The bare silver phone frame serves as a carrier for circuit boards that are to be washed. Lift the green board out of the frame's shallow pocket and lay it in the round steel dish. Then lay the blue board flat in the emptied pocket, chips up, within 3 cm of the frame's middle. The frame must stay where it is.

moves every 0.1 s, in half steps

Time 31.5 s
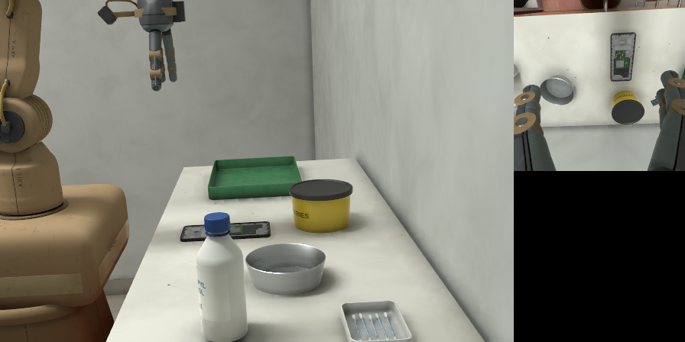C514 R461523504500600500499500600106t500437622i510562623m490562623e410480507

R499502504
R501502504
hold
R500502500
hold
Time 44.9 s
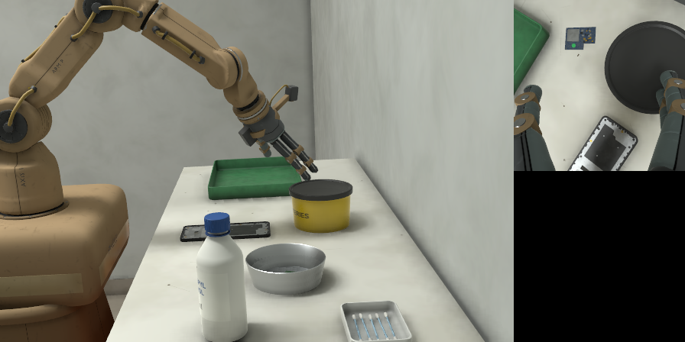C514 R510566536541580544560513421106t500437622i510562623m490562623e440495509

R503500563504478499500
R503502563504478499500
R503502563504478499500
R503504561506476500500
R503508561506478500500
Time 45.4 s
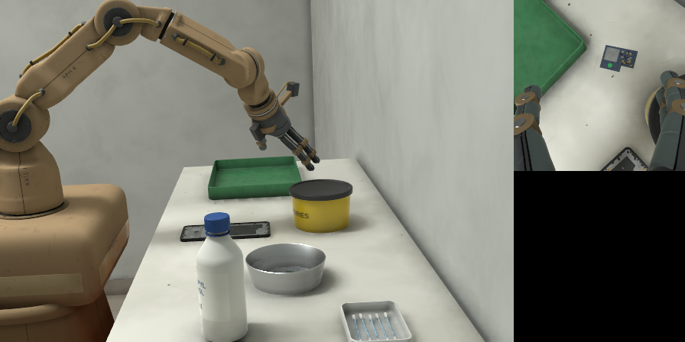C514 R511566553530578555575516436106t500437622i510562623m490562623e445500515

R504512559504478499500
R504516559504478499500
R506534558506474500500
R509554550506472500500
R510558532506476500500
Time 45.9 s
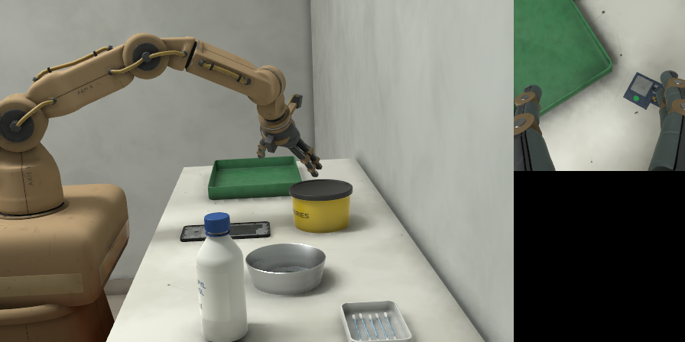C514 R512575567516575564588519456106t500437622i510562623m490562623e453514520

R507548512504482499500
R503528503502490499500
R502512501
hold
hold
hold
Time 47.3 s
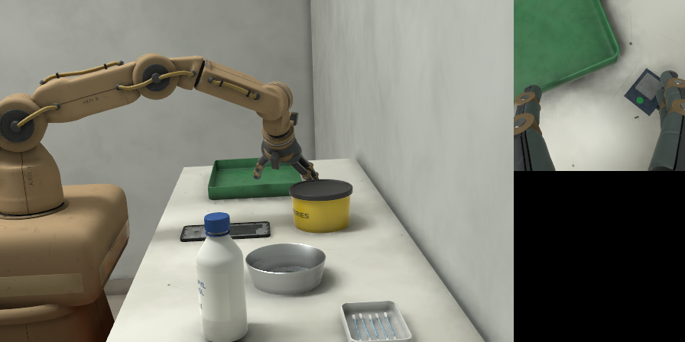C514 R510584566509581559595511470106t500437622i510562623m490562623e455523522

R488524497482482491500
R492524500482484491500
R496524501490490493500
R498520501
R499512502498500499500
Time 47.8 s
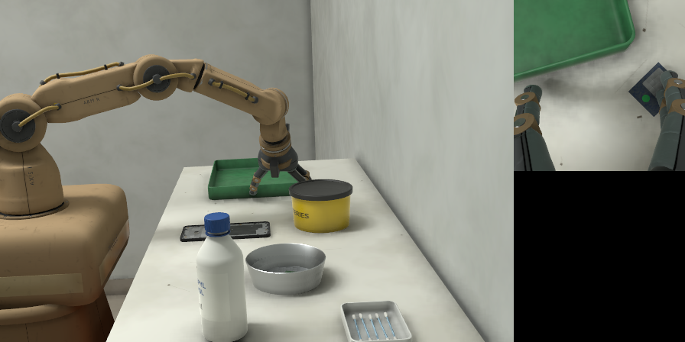C514 R508589566509585551598503479106t500437622i510562623m490562623e455524524

hold
hold
R499502502
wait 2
R501504502
hold
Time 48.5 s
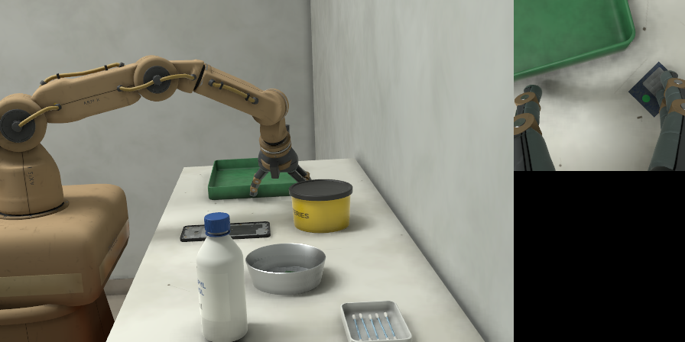C514 R509590566509586551598503478106t500437622i510562623m490562623e455524524

R499504502
hold
hold
R492504500497498503500m500499500
R482504497494498507500
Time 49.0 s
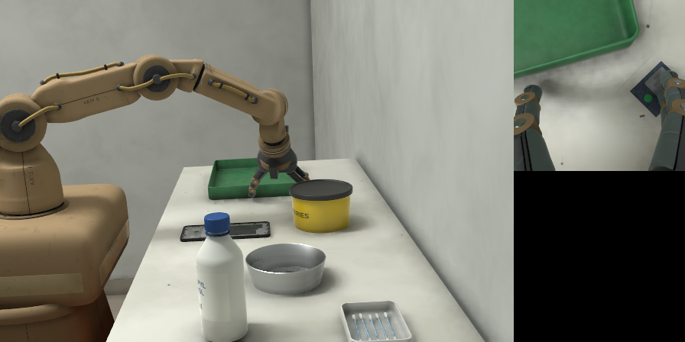C514 R507590565507586550598504479106t500437622i510562623m490564622e455524524

R473504492490498506500
R466504488484494506500
R459504484481492507500m500496502
R454504481479492507500m500495502
R448504479477490506500
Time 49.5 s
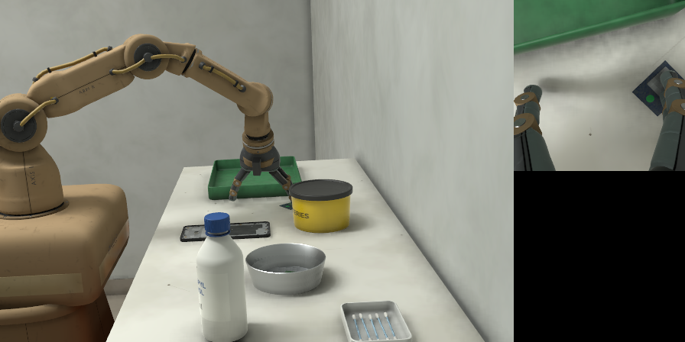C514 R497590560502593536599504484106t500437622i510562623m490565622e451515525

R446504476478490504500m500494503
R452504478482490505500m500493503
R459504482486492506500
R467504484488494505500
R474502488492496506500m500493502
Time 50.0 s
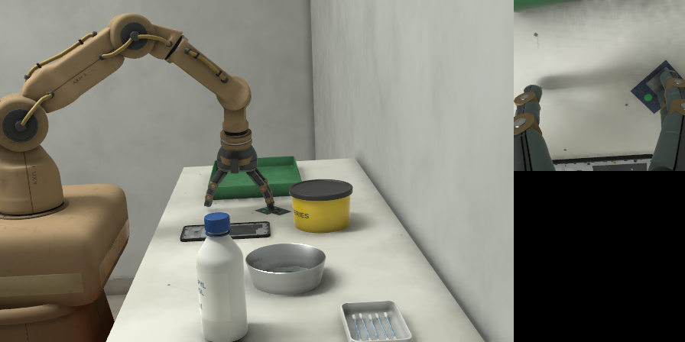C514 R486590554497597522599505491106t500437622i510562623m490563623e446506526

R487494496
R496488501
R499490502m500498501
Rm500503499
Rm500504499
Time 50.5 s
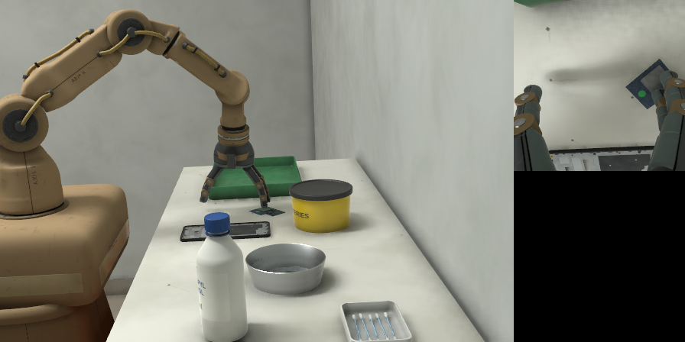C514 R484588554495598522599507491106t500437622i510562623m490558624e445505526

hold
R501502502498498499500t500503500i500497500m500499499
R506496502496492499500t500508500i500492500m500492500
R510490501496486499500t500512500i500488500m500489500
R516494501494478498500t500511500i500489500m500489500
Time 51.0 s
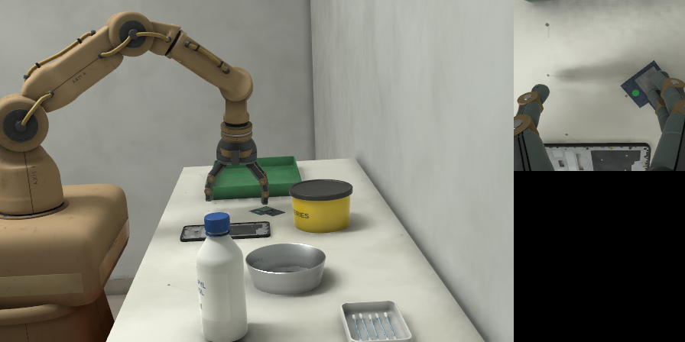C514 R486586553494598519600506499091t500447623i510552624m490552624e445505526

R521500500492472498500t500509499i500489499m500490499
R521504498491470495500t500506499i500489496m500490496
R520506497491472495500t500505500i500489494m500489493
R521508498491470495500t500505498i500488488m500488488
R521508498493470494500t500506495i500489488m500489488
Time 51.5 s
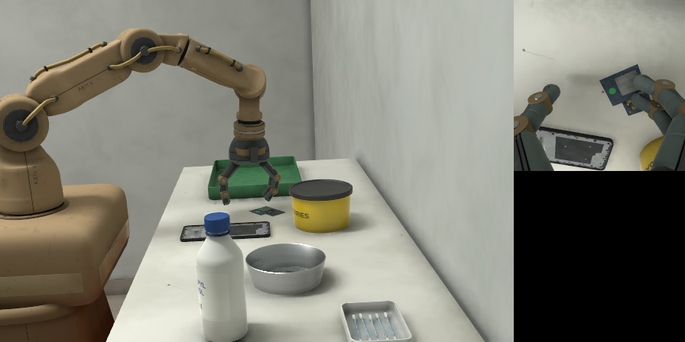C514 R492587552494599509596504527064t500456622i510534615m490534615e449512528

R521506498493470494500t500508492i500496494m500496494
R521506498493470494500t500509490i500497496m500497496
R521508500493470494500t500510492i500501500m500501500
R519508499493470494500t500506500i500498499m500498499
R521506500494470492500t500498501i500499499m500500499
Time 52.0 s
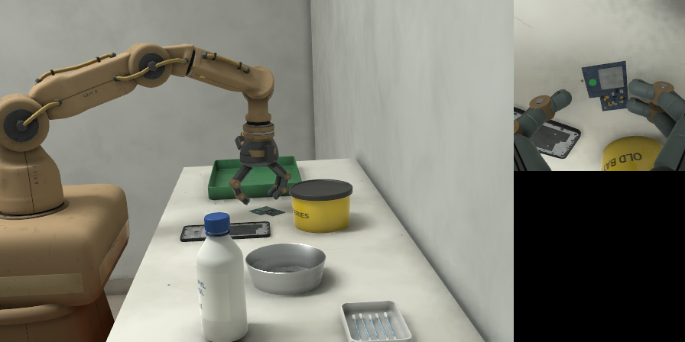C514 R497589551497600502585501553047t500468613i510530610m490530610e451519530

R519506499494474492500t500499498i500499499m500499499
R513504499495484495500t500501495
Rt500502498i500499500m500499500
R501502502t500502500i500498499m500497499
Rt500501500i500500499m500500499
R501504502t500501498i500501500m500501500
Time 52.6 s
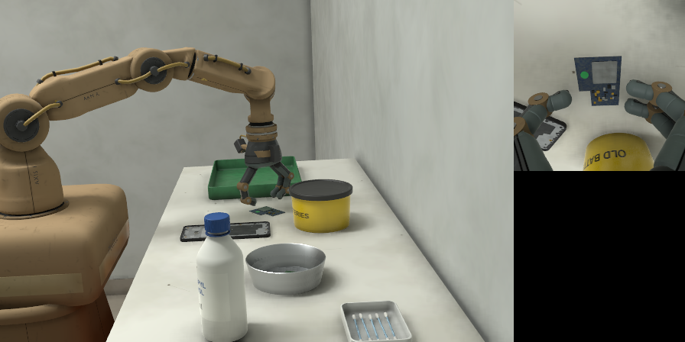C514 R499589550500600499579500561045t500469610i510528609m490528609e452521530

R501516502502500501500
R502530501
R502530501
R501522502
R501512502501500498500
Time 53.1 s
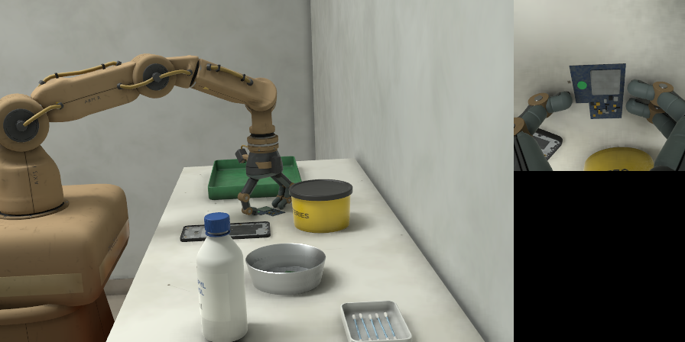C514 R500595550500600500579500561046t500469608i510529609m490530609e452524530

hold
hold
Rt500504500i500497500m500498500
Rt500506500i500495500m500495500
hold
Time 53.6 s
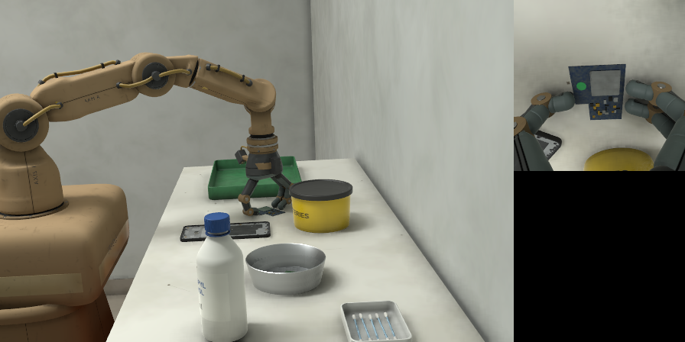C514 R500595550501600501579499561040t500473608i510527609m490528609e452523530

Ri500495501m500495501
Rt500500501i500498501m500495501
Rt500499500i500499500m500499500
Rt500501499i500498499m500498499
R499504502t500502499
Rt500503499i500497499m500497499
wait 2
R501490502
R499476502500498500500
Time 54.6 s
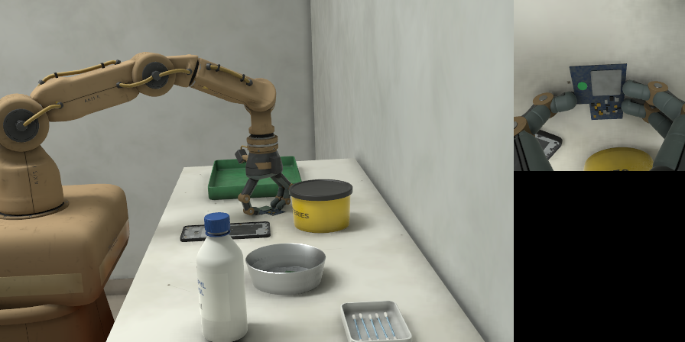C514 R500594550501600501579499561038t500473608i510526609m490526609e452523530

R492464491500484500500
R483458479499468502500
R470468458499454502500
R457484438498444501500
R448494427498438501500
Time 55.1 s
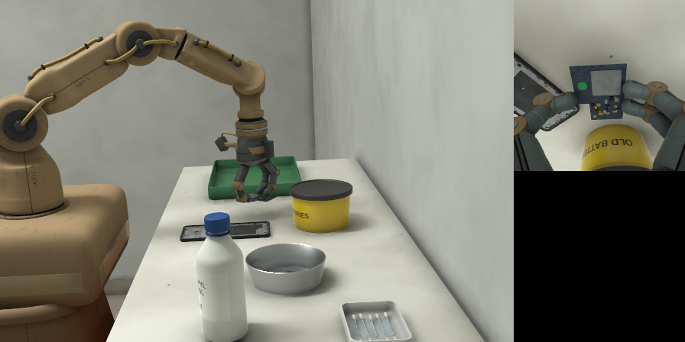C514 R493585541500600501555499584038t500473608i510526609m490526609e447507525

R447500425498436501500
R451506430498442501500
R457512440498448501500
R468522458498458501500
R482528476498468501500
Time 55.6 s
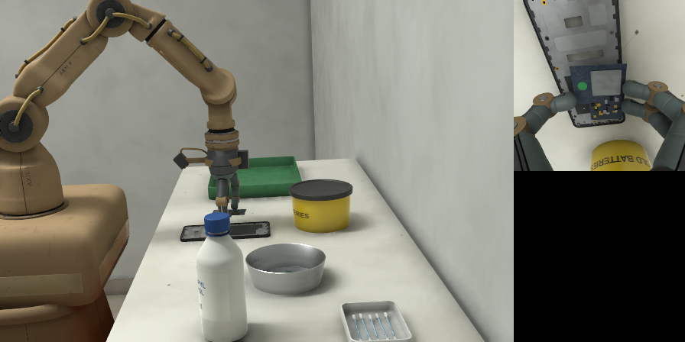C514 R481588523500600501507499600038t500473608i510526609m490526609e441497516

R492520491498482501500
R496508499
hold
hold
R499512502
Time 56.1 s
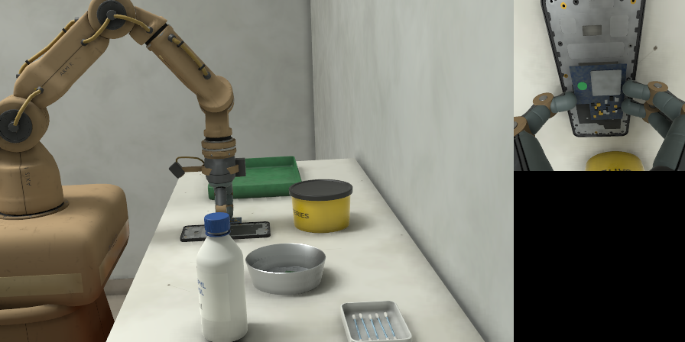C514 R480590522500600500499500600038t500473608i510526609m490526609e442497516

R500520500
R500520500
R499514502
R499508502
hold
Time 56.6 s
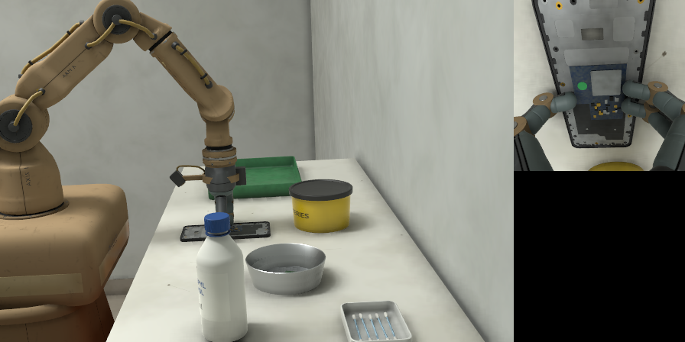C514 R480594521500600500499500600038t500473608i510526609m490526609e444499516

hold
R501502502t500502500i500498500m500498500
Rt500501500i500499500m500499500
Rt500499500i500501500m500501500
Rt500498500i500502500m500502500
hold
Ri500502500m500502500
R499500502
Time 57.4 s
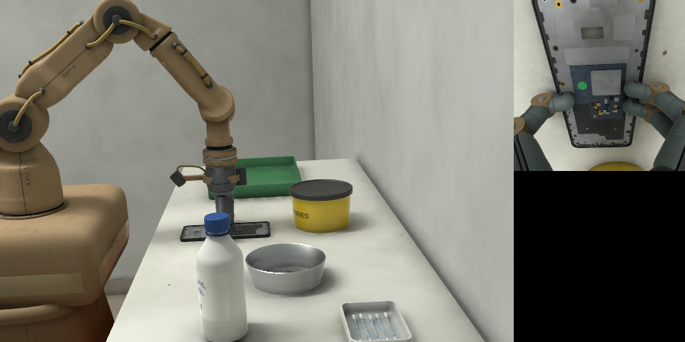C514 R481594521500600500499500600041t500472608i510527609m490527609e444499516

R499488502
R499474502501500498500
R499458502500500494500
R498446501499500489500
R497434503500500485500
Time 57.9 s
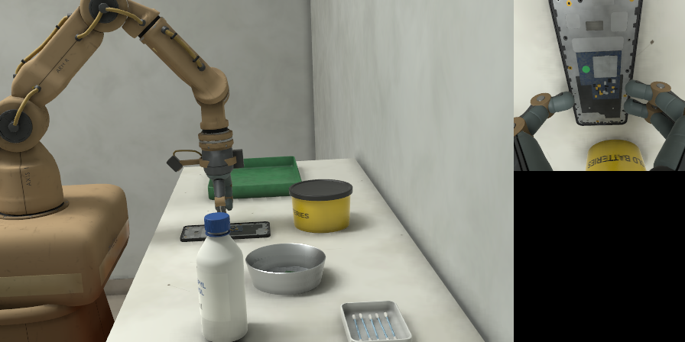C514 R480585521505600500499500600042t500471608i510528609m490528609e438494515

R497428503501500484500
R498434501501500484500
R499448502500500485500
R499472504
R499492504
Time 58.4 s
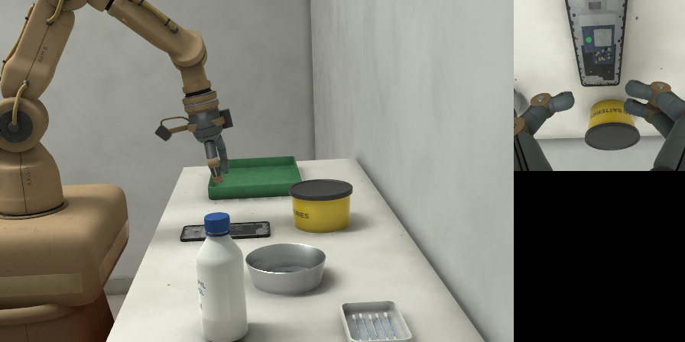C514 R480569521518598500499500600042t500471608i510528609m490528609e426486513

hold
hold
R501502502
hold
hold
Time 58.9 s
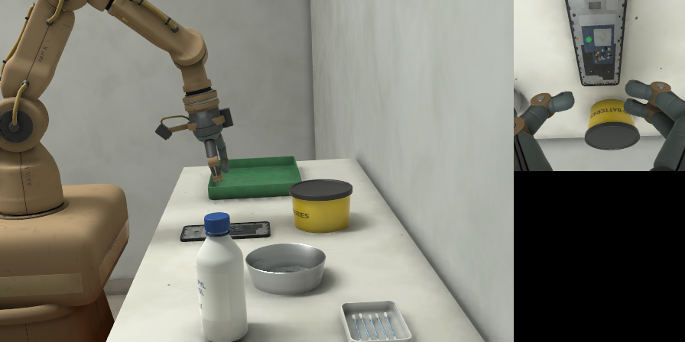C514 R480569521518598500499500600042t500471608i510528609m490528609e426486513

hold
hold
hold
hold
hold
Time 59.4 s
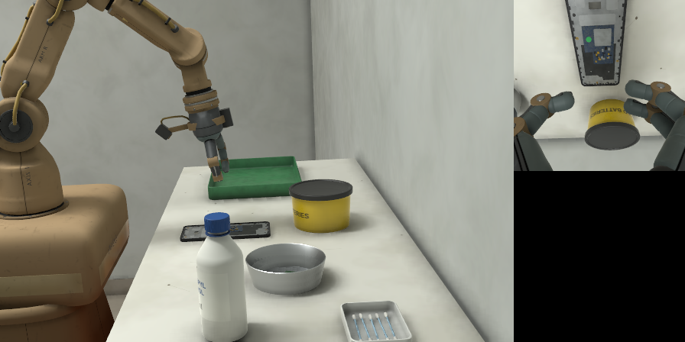C514 R480569521518598500499500600042t500471608i510528609m490528609e426486513

done
